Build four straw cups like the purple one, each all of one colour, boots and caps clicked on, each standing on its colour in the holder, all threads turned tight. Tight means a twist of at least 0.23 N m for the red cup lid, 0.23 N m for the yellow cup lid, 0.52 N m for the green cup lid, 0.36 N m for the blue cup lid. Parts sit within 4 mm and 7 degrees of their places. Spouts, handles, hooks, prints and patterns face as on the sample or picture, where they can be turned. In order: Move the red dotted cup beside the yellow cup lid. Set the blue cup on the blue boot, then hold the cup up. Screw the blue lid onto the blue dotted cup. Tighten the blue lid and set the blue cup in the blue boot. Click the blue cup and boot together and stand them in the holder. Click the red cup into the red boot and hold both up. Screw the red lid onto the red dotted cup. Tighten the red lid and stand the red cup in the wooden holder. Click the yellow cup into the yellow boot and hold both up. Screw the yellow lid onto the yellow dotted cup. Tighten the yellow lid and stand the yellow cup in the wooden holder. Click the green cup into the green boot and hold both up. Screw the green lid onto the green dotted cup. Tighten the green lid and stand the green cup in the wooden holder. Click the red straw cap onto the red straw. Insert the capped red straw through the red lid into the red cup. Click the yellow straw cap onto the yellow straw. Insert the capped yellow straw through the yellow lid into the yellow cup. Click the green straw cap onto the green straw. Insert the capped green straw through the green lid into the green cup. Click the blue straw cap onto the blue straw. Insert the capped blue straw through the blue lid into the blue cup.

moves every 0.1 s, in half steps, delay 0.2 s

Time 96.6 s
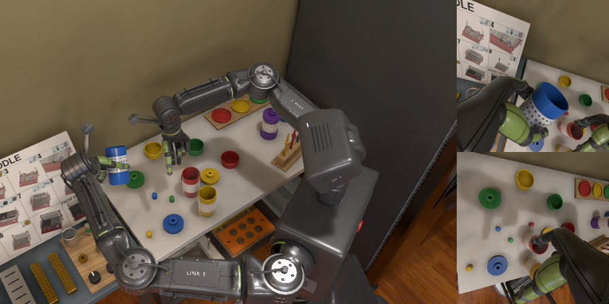C548 R477777477512584447498553585095t515491624i524601626m506602625r490540566l479539559e543713512 L438756460564563543576450459051t517488625i525423625m508422625r490457556l478458551e469729367

R502538472512448518500
R502538472510448518500e498506500
R502538472510448520500
R504538472512448520500
R504538472512448518500
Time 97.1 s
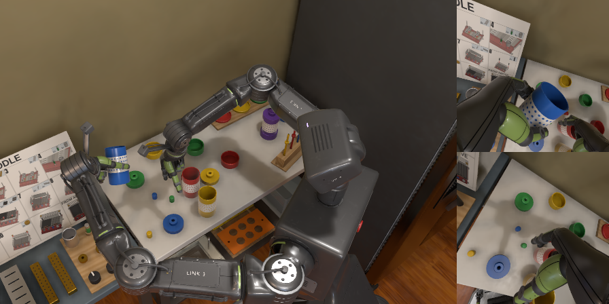C548 R477788470519591464449540576095t515491624i524601626m506602625r490540566l479539559e543715512 L438756461564563543576450459051t517488625i525423625m508422625r490457556l478458551e469729367

R504538472510448518500
R504540472510448520500
R504540474510448520500e498514502
R506538472510450518500e496516500
R506538472512448518500e496524502
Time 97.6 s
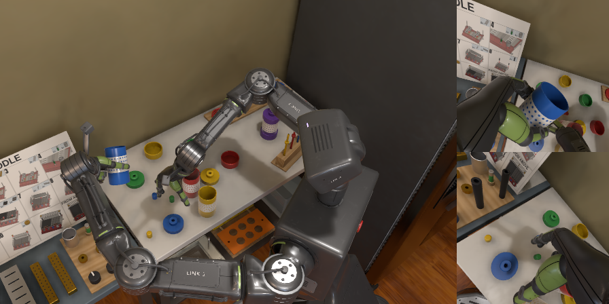C548 R478800464515597483413522544095t515491624i524601626m506602625r490540566l479539559e542720513 L438756461564563543576450459051t517488625i525423625m508422625r490457556l478458551e469729367

R506540472512448520500e496526502
R504538476510452518500
R506534478508456516500
R506524484506466512500
R504514490504478508500
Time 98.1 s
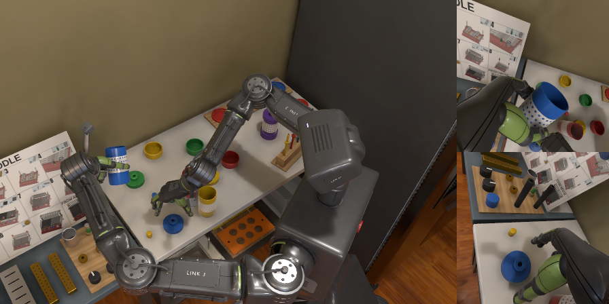C548 R478810457504600497400504501095t515491624i524601626m506602625r490540566l479539559e541726514 L438756460564563543576450459051t517488625i525423625m508422625r490457556l478458551e469729367

R502506494
R502500498500498502500
hold
hold
hold
hold
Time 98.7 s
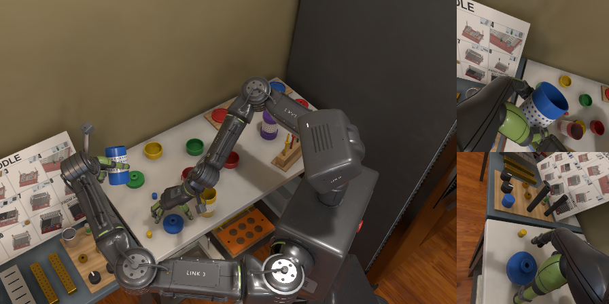C548 R478812455500600499400500491095t515491624i524601626m506602625r490540566l479539559e541728514 L438756461564563543576450459051t517488625i525423625m508422625r490457556l478458551e469729367

R502498502
R502498504
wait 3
R500504500t500505500i500499499m500495500 Lt505440472
R500514502i500499499
R500528502t500505500m500495500
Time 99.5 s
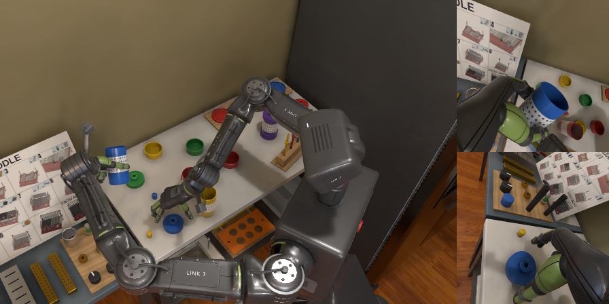C548 R478813456500600499400500491090t515494625i524598627m506600625r490540566l479539559e541728514 L438756461564563543576450459051t516488625i525423625m508422625r490457556l478458551e469729367

R502536500t500505500m500495500e494526496
R502532500t500505500m500495500e494524494
R502522500t500505500i500507498m500495500e496516496
Rt500505500i500508498m500495500
R502498500t500505500m500495500
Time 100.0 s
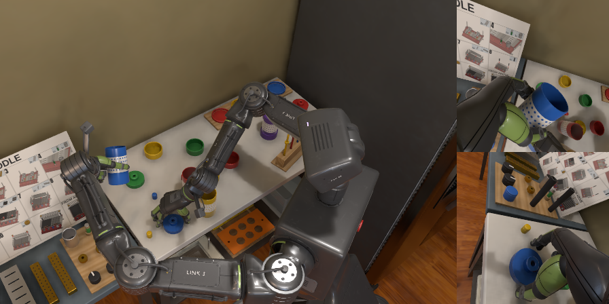C548 R478821456501600499400501491078t515502624i523597627m506592625r490540566l479539559e540734513 L438756460565563543576450459051t515488625i525423625m508422625r490457556l478458551e469730367

Rt500505500m500495500
Rt500505500m500495500
Rt500505500m500495500
Rt500501500m501500500 Lt509440472
Rt500511500i500495502m500495500r500500499l500500499
R502498502500498500500t501522498i500489502m500490498r500500497l500500497 L504496500500498500500
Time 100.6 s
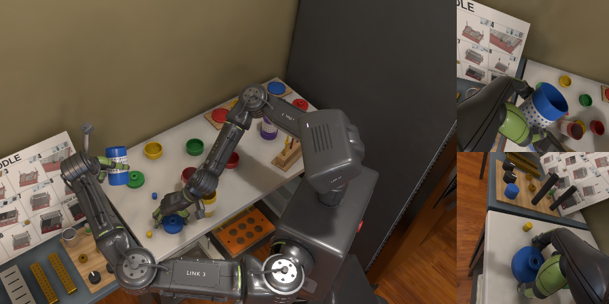C548 R478821456500600499400500491073t515507624i523603625m506587625r490540566l479539559e540734513 L438756461564563543576450459051t515488625i525423625m508422625r490457556l478458551e469729367

Rt501529496i499486503m500485497l501500497
Rt501526496m500484497r500500497
R502490502t501526495i500491501m500477496r500500497l501501497
R504476504498498502500t500525495
R504452510494492506500i500493500r500500497
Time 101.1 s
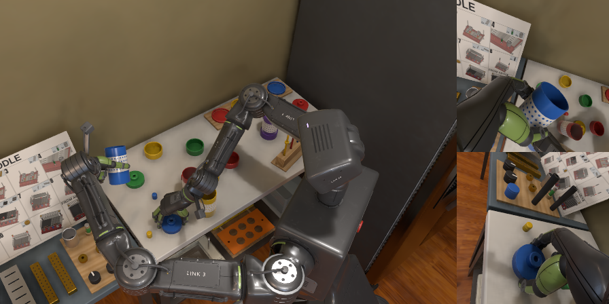C548 R477821456501600499400500490062t516513624i523592628m506589625r490540563l479539556e540734514 L438756461564563544577450459051t517489625i525423625m508422625r490457556l478458551e469729366

R504428520492486508500t500526495r500501497l500500498
R504410528488480510500e546434536
R504402532486476512500e552422532 L504498500
R502408532486476512500t500527495i500496500r500501498l500501498
R502422528488478510500e542436512
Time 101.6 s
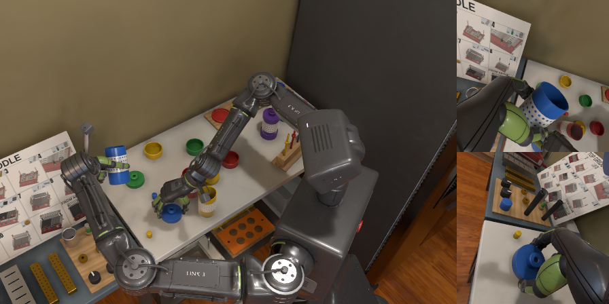C548 R477802462493599490403491477062t516512624i523590628m506588625r490541558l479540553e550720522 L438756461564563544577450459051t517489625i525423625m508422625r490457556l478458551e469729366

R504432524490480508500e534442504
R502440520490484508500t499527495r500501499l500501499e528452500
R500446518492486508500e526482510
R502456516492488506500
R504456514492488506500
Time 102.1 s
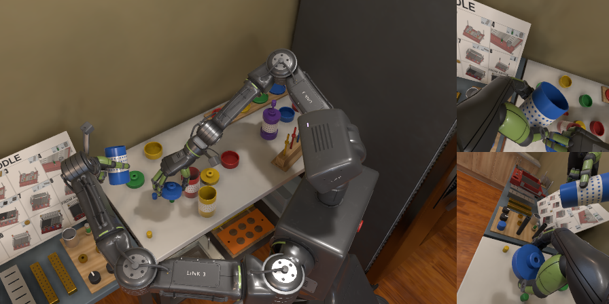C548 R477785467488597480409481463062t516512624i524590627m506588625r490542557l478541551e561707525 L438756461564563544577450459051t517489625i525423625m508422625r490457556l478458551e469729366

R506458516492486506500 Lt505440472m498530489
R504446524490480508500
R502430536484472514500
R502426546480464518500 L512500496500504500500
R502436552478460520500 L524504494500508498500
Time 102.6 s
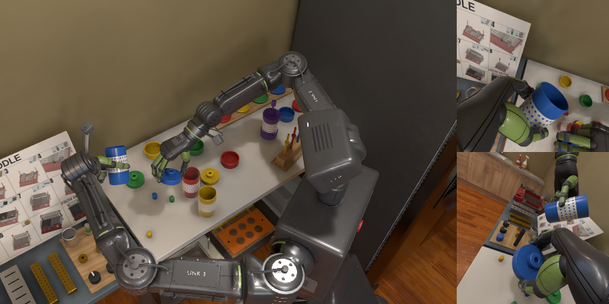C548 R476772473485594469417472452062t515512624i524590627m506588625r490542556l478542551e570725535 L438756461564563544577450459051t516489625i525423625m508422625r490457556l478458551e469729366

R500446554476456522500 L546514492500514496500e498508490
R498456552474456522500e462566482 L568522491500522494500e500514480
R498472538476462520500e452560474 L582530493500530492500e502520490
R498490522482470516500e454548472 L586536501500534490500
R498502504490480510500e462538474 L582538521500536490500
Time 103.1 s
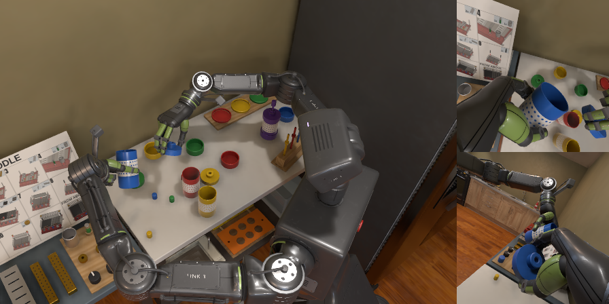C548 R476757487485580442449444435062t515512624i524590627m506588625r490542556l478542551e567743533 L452761459573560532567447447051t516488625i525423625m508422625r490457556l478458551e469732362

R498510492496490504500 L570538539502538490500
R500508492 L554536552502536490500
R502502496 L540536560500534490500
L526526552500526492500
R502498498 L516516536502516496500
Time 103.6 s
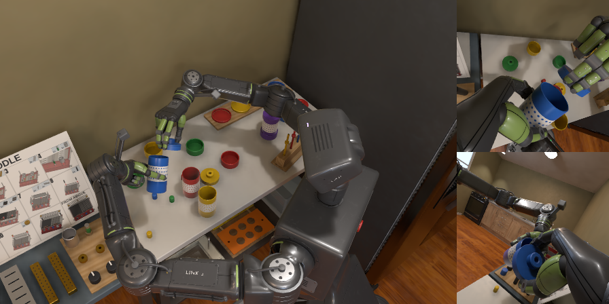C548 R475758487487576437458438434062t515512624i524590627m506588625r490542556l478542551e562749530 L468771467584553509543443430051t516488625i525423625m508422625r490457556l478458551e470740379

L508508518502508498500
hold
hold
hold
hold
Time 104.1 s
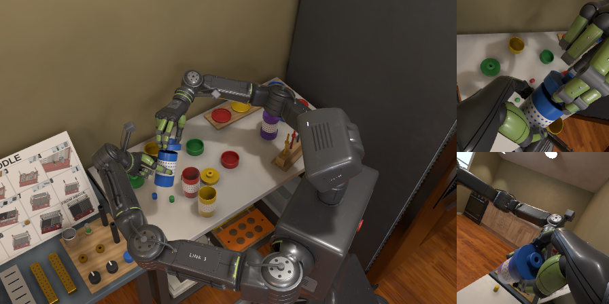C548 R475758487487577437457438434062t515512624i524590627m506588625r490542556l478542551e562749530 L471774474587550499533442426051t516488625i525423625m508422625r490457556l478458551e472741387

hold
hold
R502498494 L500498496
hold
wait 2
R500502496502502502500 Lt508440472m497531488
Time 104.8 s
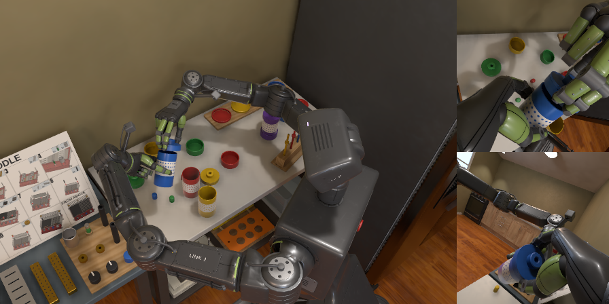C548 R475758486487577437457438434062t515512624i524590627m506588625r490542556l478542551e562749530 L471774474586550499533442426051t516488625i525423625m508422625r490457556l478458551e472741387

R496506492504504504500
R496510488
R498514486502502502500
R498514486
R500510488500504498500 L502496498500498502500
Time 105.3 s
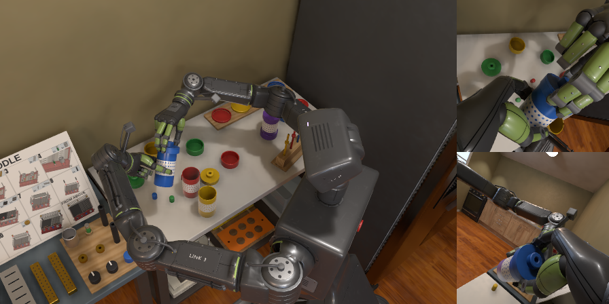C548 R474761485485577439457439433062t515512624i524590627m506588625r490542556l478542551e562750530 L471774474586550499533442426051t518489625i524423625m506422625r490457556l478458551e472741387

R500506488498518486500 L504494498502492506500
R502504490494534470500 L506490498504484514500
R506498492492552456500t502527495i499496501r499501499 L504492494504476522500
R506496492490564446500e548446530 L504492494504470524500
R506498492490566446500e538426524 L504492494504468524500
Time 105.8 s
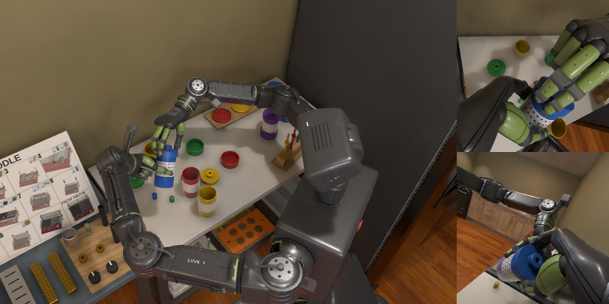C548 R474762483486579440432448448062t514513624i524590627m506589625r490543556l478542551e569748534 L471775473581558509546447429051t516489625i524423625m506422625r490457556l478458551e471740379

R504498492490562450500 L502494496504470524500
R502496492490560452500 L502494496504472522500
R502500492490560450500t504527495i499495500 L502498496504472522500
R502496492492560450500e488396482 L502496496504472522500e500470478
R502496492492558452500e478402472 L504496496504474522500
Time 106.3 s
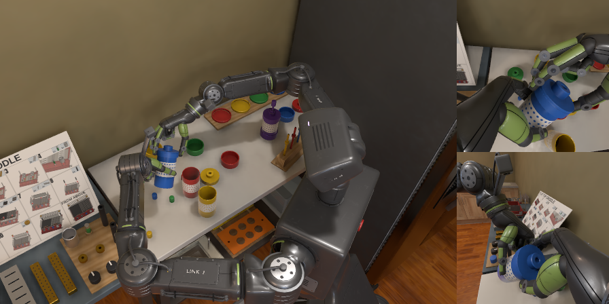C548 R474762483489579440401487502062t514513624i524590628m506589625r490543556l478542550e576726537 L471774473561573531573463443051t515489625i524424625m506422625r490457556l478458551e469735367

R502496492490564446500e466404460 L504496494504470524500
R500496492489576436500e450410448 L504496496504464528500
R498496494489586428500e437422435 L504496496504460532500
R498496494489588426500 L504496496504458534500
R498496494489588426500 L504498498506458534500
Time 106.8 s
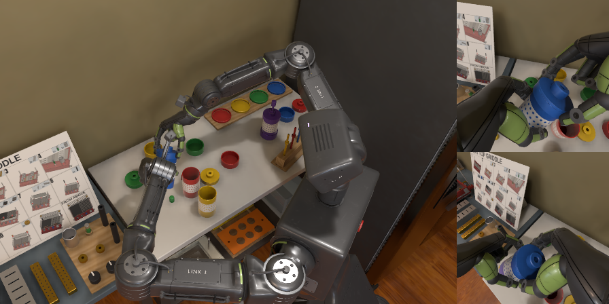C548 R474762482492578438429539558062t516513624i523590627m506589625r490543556l478542550e567702526 L471774473531582548593485466051t515489625i524424625m506422625r490457556l478458551e469727365

R496496494487588426500e417478421 L504498500506458534500
R496496494487588428500 L506498500506458534500t507439472m499530489
R498496494487588428500e413534433 L508498500506458536500
R500498494487578434500 L508500500504462532500
R500498494486564444500 L508500500504468526500
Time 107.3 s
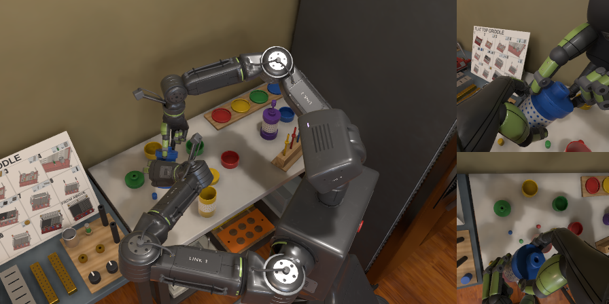C548 R473761481492576435535563570062t516513624i524590627m506589625r490543556l478542550e546699508 L471774473481581556598519506051t515489625i524423625m505422625r490457556l478458551e470727379

R500498494490544462500e452552466 L506500500502478518500
R502498494496520484500 L504500500500488508500
R502496494498506496500
hold
Rt500526495
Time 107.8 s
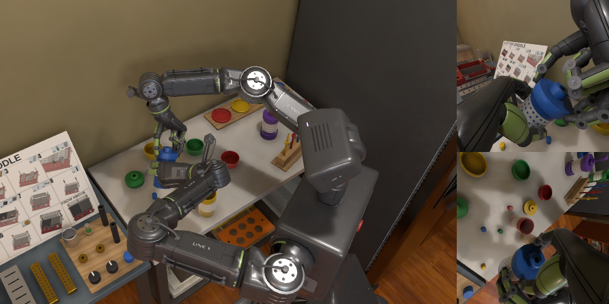C548 R472761481492575434565554554062t517513624i524591627m506589625r490543556l478542550e537708501 L471774473466577554594528519051t514489625i524423625m505422625r490457556l478458551e473729388

R502496496
Rt500513499i499497501m500488499
R502494500498498502500t501500500i500501500m500499500
R502492500500490510500t500498500i500502500m500502500 L500498500498504498500
R504492498502474524500t500496500i500504500m500504500 L500498498498512490500
R506494496506454540500t499487500i500508499m500507500r500499502l500499501 L498498498496522482500
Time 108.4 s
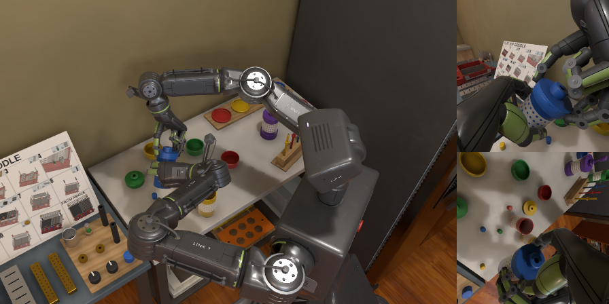C548 R472761481492575434561556556065t517511625i524592627m506590625r490543556l478542550e537708501 L471774473468577554595527518051t515489625i524423625m505422625r490457556l478458551e472729388

R506496496510432558500t499487500i500510498m501507500r501497503l501498505 L496498498494532474500
R508496498513420568500t499491500i500507498m500503500r500499505l500499504 L494496498494538470500e489490426
R508498500513414572500i500502500m500499500r500499503l501498504 L494496500494540468500
R508498500513414572500t499500500i500496500r500501505l501499504e575510569 L496496502494540466500
R508500502513414572500i500493500r500499505l501499504e575528567 L494498502494540466500
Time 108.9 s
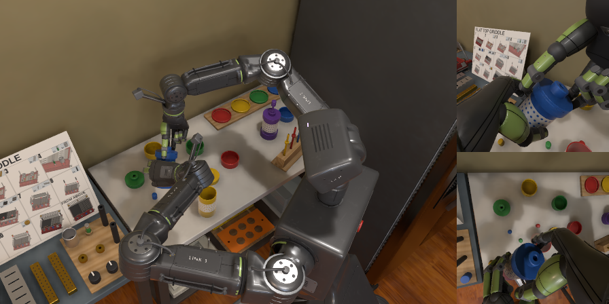C548 R473761481493577436485562577087t516498625i524603625m506597625r490541560l478540555e554702517 L471774473503584555599504488051t516489625i524423625m505422625r490457556l478458551e470727372

R506500502513414572500r500499505l500501503e571548565 L494498502494540468500
R506502500511414570500i500498499l500500502 L496498502494540468500
R504502502511420568500i500499499 L496498502494538468500
R502502502510430560500e538596538 L500500502496534472500
R502502500510434556500i500498500m501499500e520622526 L500500502496530476500
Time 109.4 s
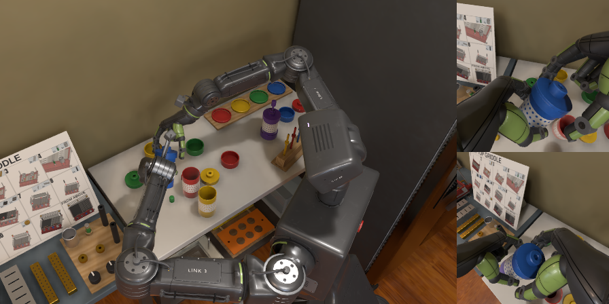C548 R475761482491579440408516535082t515499625i523596625m506596625r490540566l478539559e572716534 L470774473546579541586474455051t516489625i524423625m505422625r490457556l478458551e469728365

R502502502510436554500e510636512 L500498502496530476500
R502502504510436552500e498636496 L500498500496530476500t505439472
R502502504510434554500e476634476 L502500500496532476500
R500500502512430558500e454634452 L500498502496532474500
R500504500511428560500e435612435 L500504502494534472500
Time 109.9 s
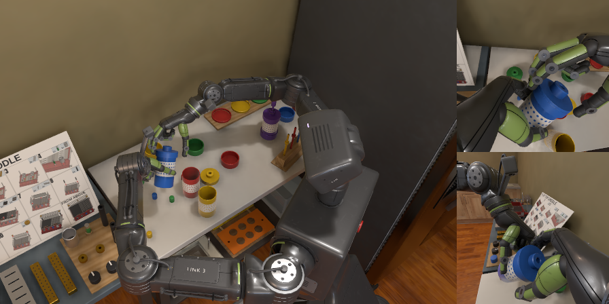C548 R474762483487579441409467476081t515499625i523594625m507595625r490540566l479539560e573749535 L471774474571567522562455436051t515489625i524423625m505422625r490457556l478458551e469735372

R500502500510432556500 L500500502496532474500
R500500498508442548500 L502500500498526480500
R500496496506462532500 L502498498498516488500
hold
hold
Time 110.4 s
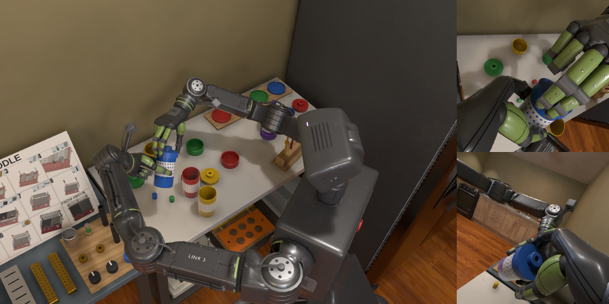C548 R473763483484578439457439433081t515499625i523594625m507595625r490540566l479539560e559764523 L471774474586550499533442426051t515489625i524423625m505422625r490457556l478458551e472739387

hold
R496496492500498500500t500502500i500497500m500497500 L502498498500500500500
R492494490t500511500i500488500m500488500 Lt506444477i497529491m500528490
R494494490 Lt505448481i497527493m500525492
R500496494500506496500t500510500i500489500m500488500 Lt504451483i497525493m500524492
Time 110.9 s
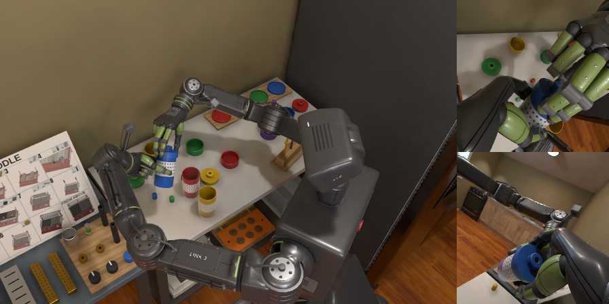C548 R472762482485578439458439433068t515504625i523587626m507588626r490540566l479539560e557763522 L471774474586550499533442426051t515489625i524423625m506422626r490457556l478458551e472739387

R502496496498520484500t500504500i500498500m500498499 L504498496502492508500t504453485i498524494m500523493
R502498498494536470500t501520499i499492500m499493499r500501498l500501498 L504496496502482516500t504455486i498523494m500522493
R502496498492556456500t504536495i499485499m499487497r500500497l501500497e548486536 L502496494504474522500t504456487m500521494
R502496498490570444500t505540493i498482498m499483496l501501497e558454550 L504496494506468526500t503457488i498522495
R502494496488570444500t505541491i498478497m500480495r500500497l501501497e550416552 L506496492506466526500t503458488m499520494
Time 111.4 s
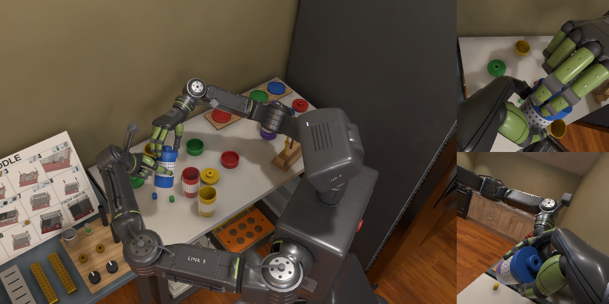C548 R472762482486579440431449449062t513507625i524585626m506584625r490540564l478539558e564762527 L471774474581558509547447430052t514489624i523423625m506422626r490457556l478458551e470738379

R500494496488566446500r500500497e532386542 L504496494504468524500t504458488
R498496498488566448500l500500498e516380526 L504498496504470524500i498521495
R498496500488564450500t506541491r500500497l500500498 L504498496504472524500
R500496498488564450500 L504498494504472524500t505459489
R500498498490566446500t507541491r500501497l500501498 L506500494504470524500t505459489e502468488
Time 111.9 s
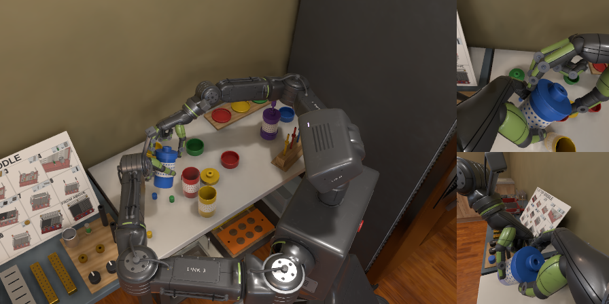C548 R472762482490580440401496511061t513508625i524584626m507583625r490540560l479540554e573737536 L470774474557575534577466446052t513489624i523423625m506422626r490457556l478458551e469730367

R500496498489574438500 L506500494504464528500
R500496498487584432500e442432464 L506500496504460530500
R500496498487588428500t507541491r500501498l500501498 L506500496506460532500
R500496498487588428500 L506500496506460534500
R500496498487588428500 L506500496506458534500
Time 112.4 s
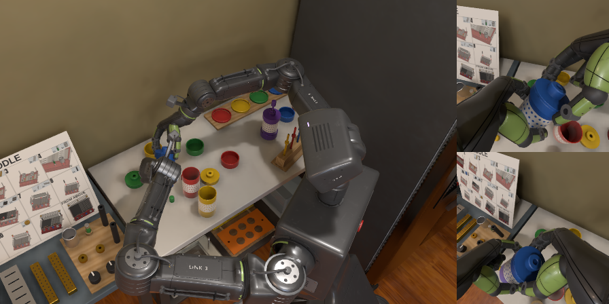C548 R472763482493578438438545564061t514508625i524584626m507583625r490541557l478541552e561720529 L471774473525583550595489471052t516489624i523423625m506422626r490457556l478458551e470724366

R502496498487588428500m499481496r499502499e423470427 L508500500506458534500e503498566
R502496496485588426500e423478421 L508502500506458534500e511498576
R502496496485584430500 L508500500506460532500
R502498494486570440500 L508502498504466528500
R504498494488554454500 L506504498502474522500
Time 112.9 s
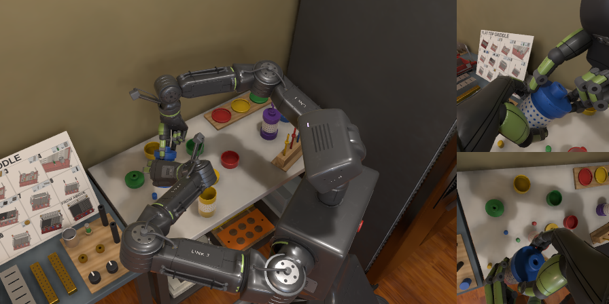C548 R472763482492576436536562570061t511508624i524584626m506584625r490543556l478542551e542713511 L470773473481580556598519507052t515489624i523422625m506421626r490457556l478458551e472723382

R504498496492532474500t514540491m499479495 L504502498502484512500
L502498498
Rt518540491
Rt519540491i496479497 L502498498500496502500
Lt502473495i499514497m500514496
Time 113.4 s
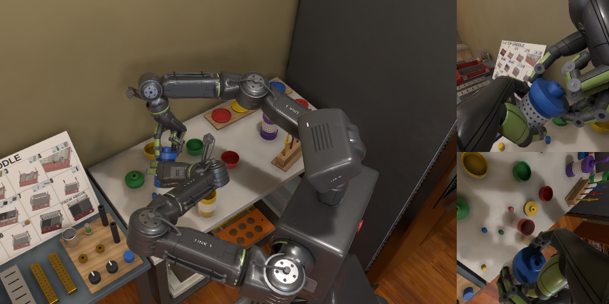C548 R472762481492575435563554555060t508509624i525584626m507584625r490543556l478542551e536716504 L470774473468577554595527517048t515487624i524425625m506423626r490456556l478458551e473724389

R502500500t519541490 L500498498500494502500t500492499i500504499m500504499
R502500500496502498500 Lt500501500i500499500m500499500
Lt500503500i499496500m500496500
R502500498496504500500 L504496496502498502500t500504500i499495500m500494500r500500501
Rt502540490i498477496m500483496 L508488490t500515500i499483500m500483499r500500503l500501501
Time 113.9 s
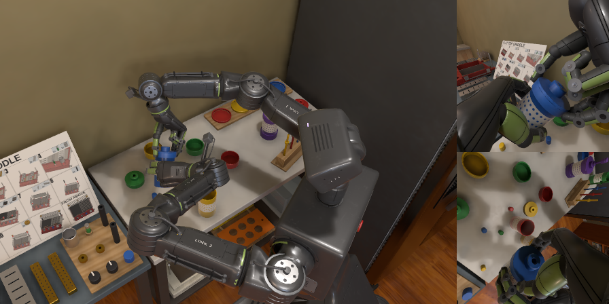C548 R472762482493575435563554555060t523508625i522585626m506582625r490543556l478542551e536716504 L470774473467578554594528519054t515490624i524421626m506421626r490456556l478458551e473725389

R504500500498500500500t496540491m500484497 L512476482t500513500i500482499m499481498r500502506l501502505
R514502512t493540491 L518460472t500508500i500484498m499485498r500503507l500501504
R526506530502498500500t492539492i500476497m501484497 L520450464500500502500t500501500i500496499m500497499l500501503e500468478
R544508558508496502500t492539491e540494548 L518454466500506502500t500499500i500503500m500504500r500500502l501502503
R559510580512494502500e556490560 L508470474500514500500i500505501r500500502l501501503
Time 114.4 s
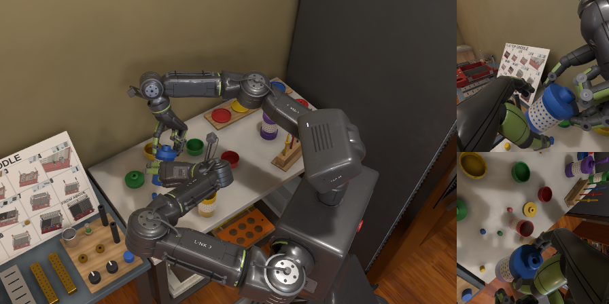C548 R474763485492576435564554555060t524509625i522585625m504582625r490543556l478542551e538716507 L473767468466577554594528519086t515502624i524401624m506401624r490459563l478460555e473720385

R569512595514492502500e563490565 L488502488498526500500m500503501
R571514599514490502500t497540491m501482495e566494561 L470530502500536500500
R571514601514488502500e566496555 L458546510500542500500r500501501l500500501
R571514599514490500500 L456550512500542500500l500500501
R571514599514490500500 L466538508500532500500l500500501
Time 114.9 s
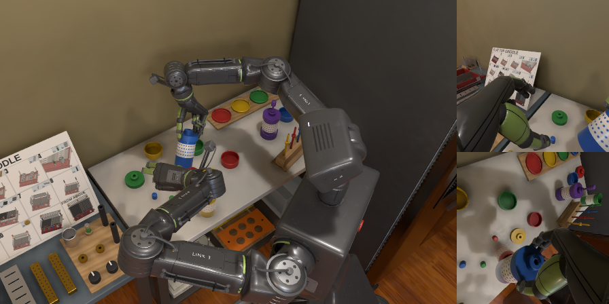C548 R492767510495583444557548566061t516508625i524585625m505583626r490543556l478542551e556714524 L469769466481577561596528494081t515501624i524406625m506406625r490459565l479461558e470721369

R573514601516490502500 L478524504502520500500
R573514599516490502500 L492508502502510500500
R573514599516490502500e568504529
R571514599516490502500e566502523
R571514599516490502500
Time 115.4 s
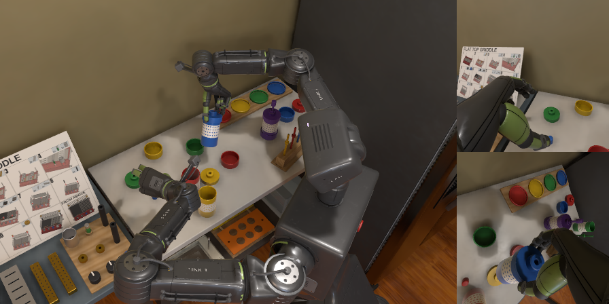C548 R511772538499590456550539577061t515508624i524585625m506584626r490543556l478542551e576715535 L465775468492577563593528478081t515501624i524406625m506406625r490460566l478461559e470725361

R571514597514490502500
R571514599514490502500 L500498498
R569512599516492500500e554514510
R571514599516492500500e554512506
R569512597516490502500e554514504
